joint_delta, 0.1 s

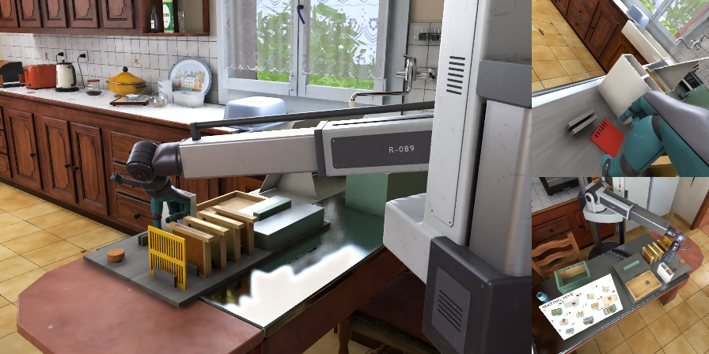R joints -63 83 266 -35 -87 99, 476 621 55, -3 2 -100, 85 -53 -3, 37, tips 15 9 122, 15 86 122, 6 36 86, -8 32 78, -18 32 70. Torso joints 696. Base. Camera -732 641 550, 93 -21 -29, -22 -98 0

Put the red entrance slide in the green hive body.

R498495508486474544499t500500500m500500500r500500499l500500500 B500500500
